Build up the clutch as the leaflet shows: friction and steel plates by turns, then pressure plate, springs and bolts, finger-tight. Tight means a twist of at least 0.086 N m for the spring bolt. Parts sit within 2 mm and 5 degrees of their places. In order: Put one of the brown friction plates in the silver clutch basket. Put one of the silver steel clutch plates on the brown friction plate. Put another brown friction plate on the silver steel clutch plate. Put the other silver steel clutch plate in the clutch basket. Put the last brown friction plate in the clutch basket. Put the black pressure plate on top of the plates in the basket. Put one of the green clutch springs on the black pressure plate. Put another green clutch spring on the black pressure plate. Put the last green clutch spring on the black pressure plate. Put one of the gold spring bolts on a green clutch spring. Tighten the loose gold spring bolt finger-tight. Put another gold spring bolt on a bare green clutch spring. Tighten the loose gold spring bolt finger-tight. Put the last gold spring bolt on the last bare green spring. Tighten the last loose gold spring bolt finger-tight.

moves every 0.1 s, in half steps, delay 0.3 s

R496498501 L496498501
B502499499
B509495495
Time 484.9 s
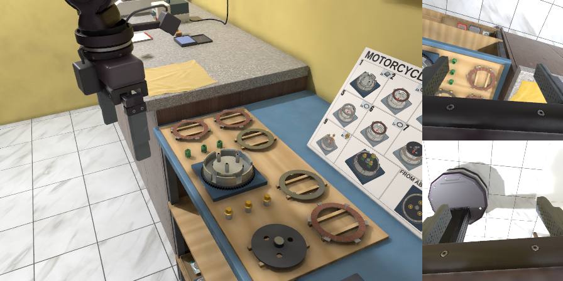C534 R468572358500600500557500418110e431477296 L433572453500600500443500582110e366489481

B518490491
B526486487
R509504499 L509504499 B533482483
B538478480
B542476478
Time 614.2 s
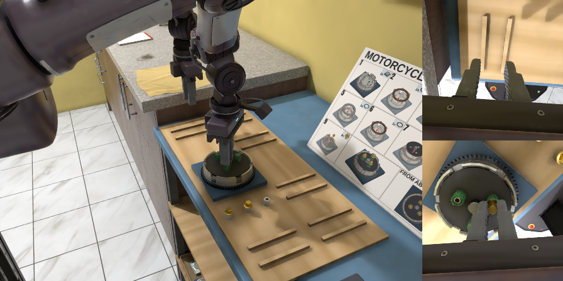C534 R506627416500600500462500408011e504513355 L481619479500600500541500409030e417519501

R499498497500614500500
R499498497502614501500
R499498497502614501500
R499498497500614500500
R499498497500612500500
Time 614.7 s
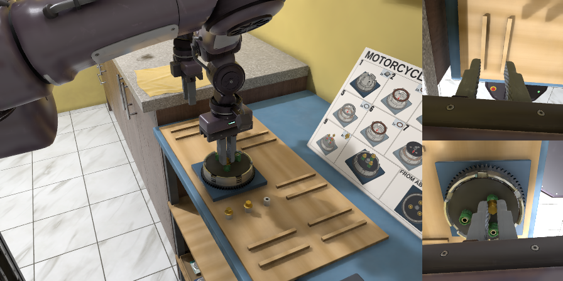C534 R506627416500600500407500463011e507520351 L481619479500600500541500409030e417519501

R499498497500612500500e504526495
R499498497500614500500e503516497
R499498497500614500500e499508504
R499498497500612500500e499506504
R499498497500612500500e499502504
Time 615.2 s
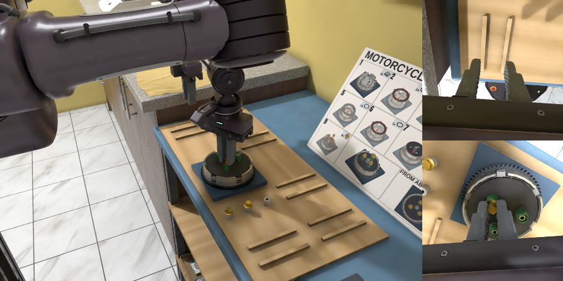C534 R506627416500600500418500557011e509529348 L481619479500600500541500409030e417518501

R499498497500614500500e498494506
R499498497500614500500e498500506
R499498497500614500500e501504503
R499498497500614500500e502504501
R499498497500612500500e498496506
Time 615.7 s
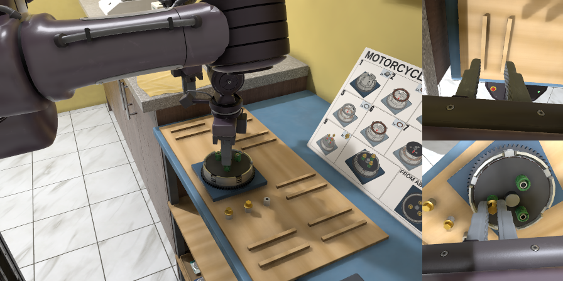C534 R506627416500600500523500597011e509529348 L481619479500600500541500409030e416519501

R499498497500614500500e499504504
R499498497500614500500e499502504
R499498497500614500500e502502501
R499498497500612500500e498498506
R499498497500612500500
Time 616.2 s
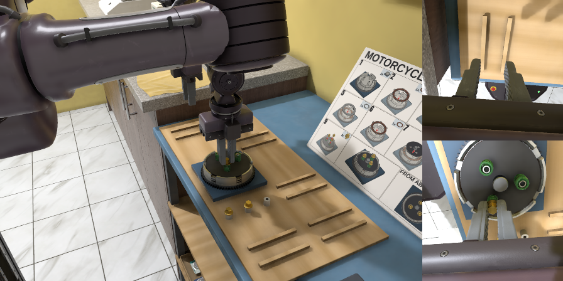C534 R506627416500600500597500524011e509530347 L481619479500600500541500409030e417519501

R499498497500606500500e504522495
R499498497500566500500
R499498497500522500500
hold
hold
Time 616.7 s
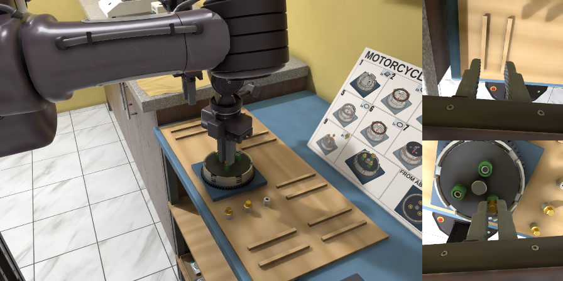C534 R506627416500600500575500434011e509532347 L481619479500600500541500409030e417518501

R499498497500500500510
R499498497500500500509
hold
hold
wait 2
R499498497500474500500
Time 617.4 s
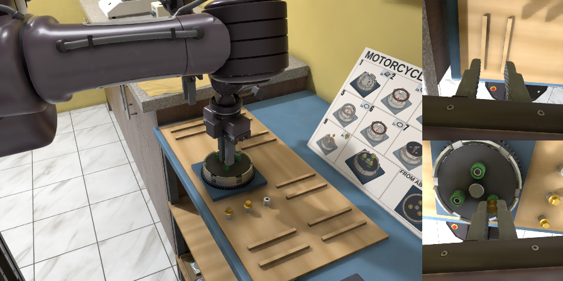C534 R506627416500600500561500421013e509532347 L481619479500600500541500409030e417518501

R499498497500428500500
R497498497500396500500e496474511
R499500497503388499500
R499498497502388501500e494468511
R499498497500386500500
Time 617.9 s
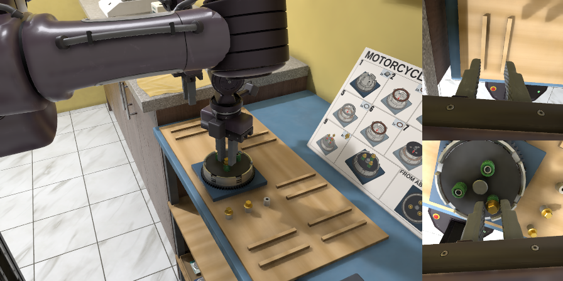C534 R506627416500600499585500447020e509531347 L481619479500600500541500409030e417518501

R499498497501386498500
R499500497500386500500e491472518
R499498497500388500500
R499498497501388498500
R497500497500386500500e486470521
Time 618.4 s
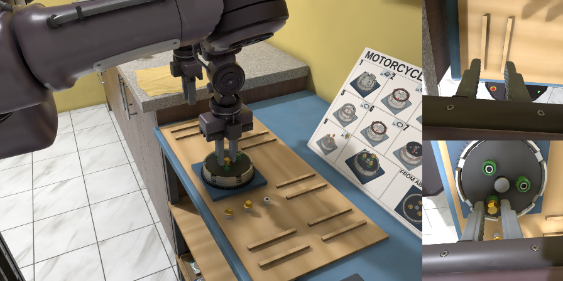C534 R506627416500600500586500551020e508522350 L481619479500600499541500409030e416519501

R499498497500386500500e488474517
R501498498500386500500e495490509
R499498497500386500500e499500502
R499498496500388500500e503508499
R499498496502388501500e500502500
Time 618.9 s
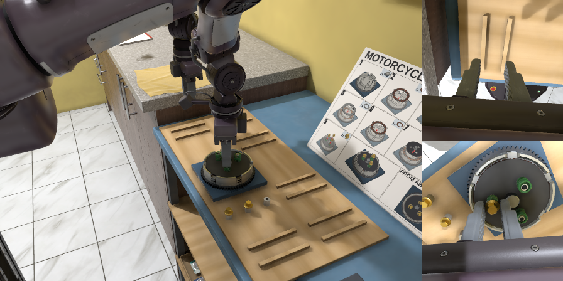C534 R506627416500600500494500600020e505514354 L481619480500600500541500409030e417518501

R499500497502386501500e499498504
R499498497501386498500e502506501
R499498497501386498500
R499500497500386500500e498500506
R499498497500386500500e501506503
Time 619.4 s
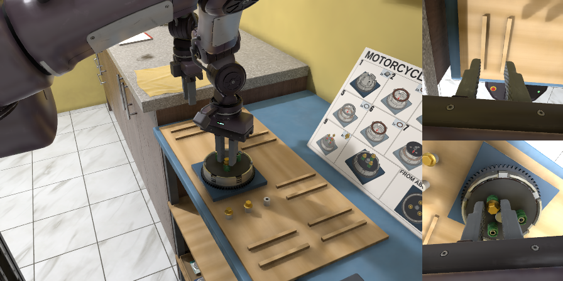C534 R506627416499600500414500551020e504513354 L481619479500600500541500409030e417518501

R499498497500388500500e499502502
R499498497500388500500e498500506
R499500497500386500500e501506503
R499500497500412500500
R499498497500458500500
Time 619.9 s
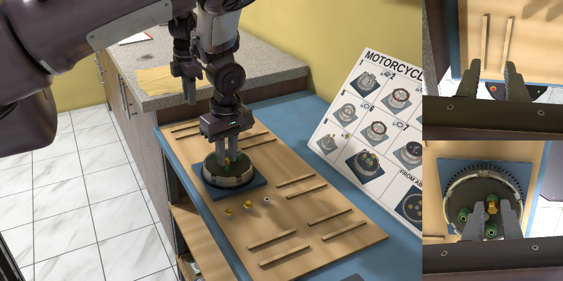C534 R506627416500600500421500438020e504513355 L481619479500600500541500409030e417519501

hold
hold
hold
R499500497500502500480
hold
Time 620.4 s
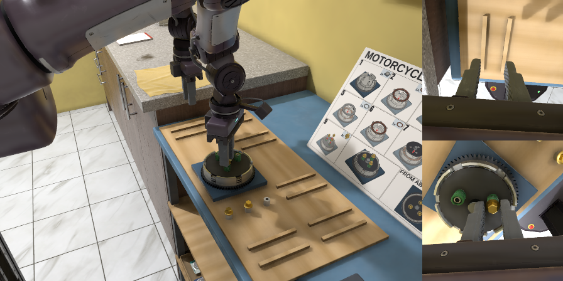C534 R506627416500600500462500407020e504512355 L481619479500600500541500409030e417518501

hold
hold
hold
hold
R499498497500526500500
R499498497500572500500
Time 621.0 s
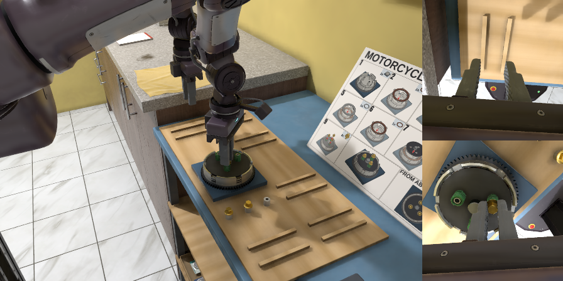C534 R506627416500600500461500408012e504512355 L481619479500600500541500409030e417518501

R499498497502602501500
R499498497502612501500
R499498497500614500500
R499498497500612500500
R499498497500614500500
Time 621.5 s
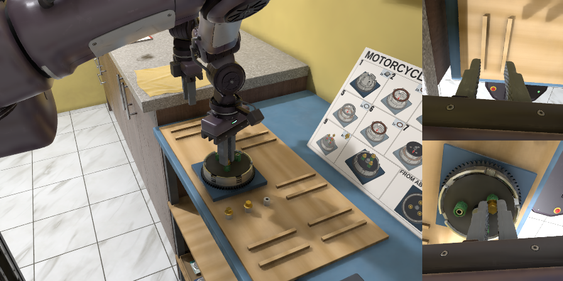C534 R506627416500600500431500428011e506516353 L481619480500600499541500409030e417518501

R499498497500614500500
R499498497500614500500
R499498497500614500500
R499498497500612500500e503514497
R499498497500612500500e499502502 Le508498496
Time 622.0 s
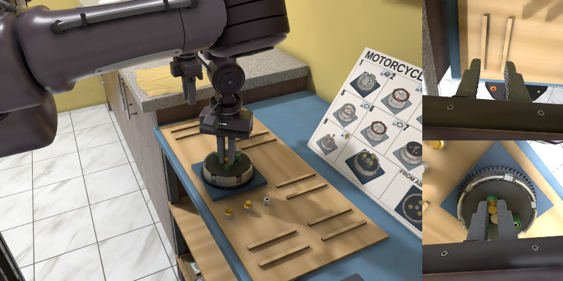C534 R506627416500600500407500538011e509526349 L481619479500600500541500409030e417518501

R499498497500614500500e498496506
R499498497500614500500e499502504
R499498497500614500500e498498506
R499498497500614500500
R499498497500614500500e499506502
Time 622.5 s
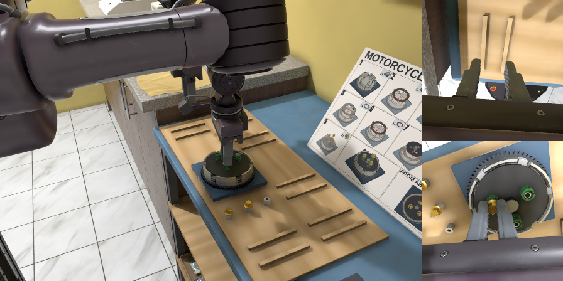C534 R506627416500600500491500600011e509530348 L480619479500600500541500409030e417518501

R499498497500614500500e498498506
R499498497500612500500e498494506 Le504506499
R499498497500614500500e499502504
R499498497500614500500e499502504
R499498497500612500500e498500506
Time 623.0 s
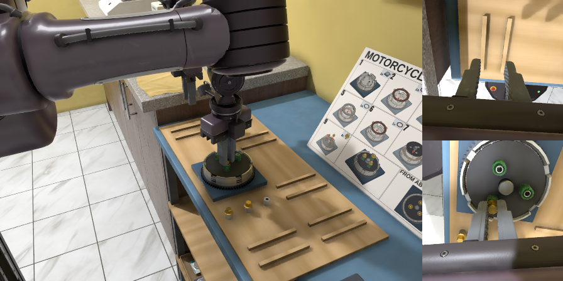C534 R506627416500600500584500554011e509530347 L481619479500600500541500409030e417518501

R499498497500614500500e498500506
R499498497500614500500
R499498497500588500500
R499498497500540500500
R499498497500510500500
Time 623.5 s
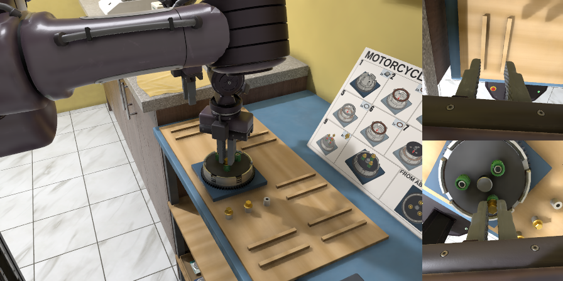C534 R506627416500600500587500451011e509530347 L481619479500600500541500409030e417518501

hold
hold
R499498497500500500510
R499498497500500500509
hold
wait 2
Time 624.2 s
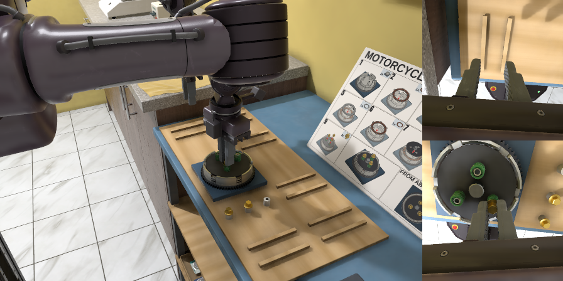C534 R506627416500600500560500420011e509533347 L481619479500600500541500409030e417518501

hold
R499500497500474500500e501488504
R499500497500426500500
R499498497500396500500
R499498497500388500500e495472513
